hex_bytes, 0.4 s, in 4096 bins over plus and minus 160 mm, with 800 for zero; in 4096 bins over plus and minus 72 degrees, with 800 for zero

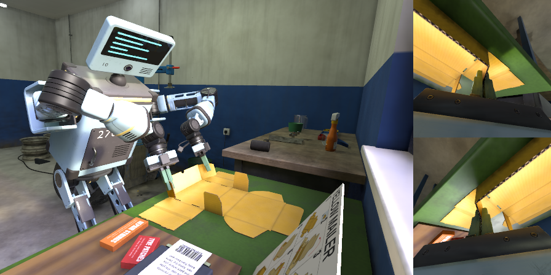R -115 318 748, 39 87 -30, 81 -17 56, 2. L 24 320 979, 45 87 -20, 11 17 98, 2. Base. Camera 375, 1 18 98, 100 -5 0

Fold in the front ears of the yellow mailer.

82D8E77F079C80454CFFF83171E7EB860800AAFFF1800800800
